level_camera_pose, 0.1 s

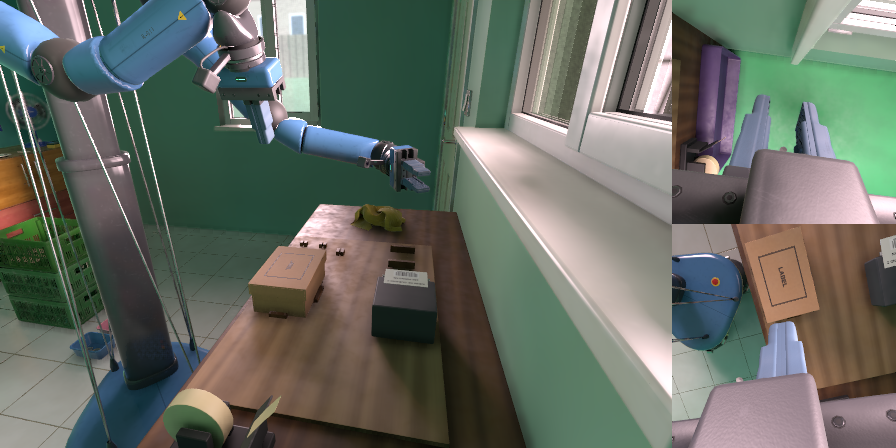R -126 91 639, 10 93 36, 96 1 -29, 0. L 175 200 716, 22 3 -97, -5 -100 -5, 25. Base. Camera 1282, 0 38 92, 100 1 0
R469523410510593536596501471000 L544550429522503403495400495025 B500500500

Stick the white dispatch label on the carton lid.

hold
